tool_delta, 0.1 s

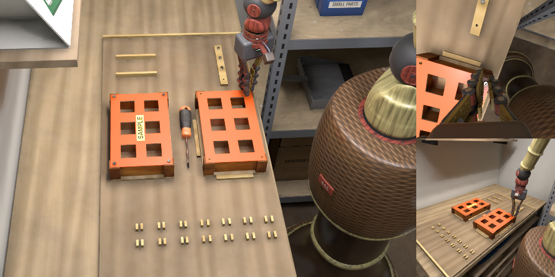R 171 1120 1174, 0 100 0, 90 0 44, 8. Base. Camera 1208, 4 75 66, 100 -5 0

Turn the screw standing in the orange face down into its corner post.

R499503501500500559498 B500500500
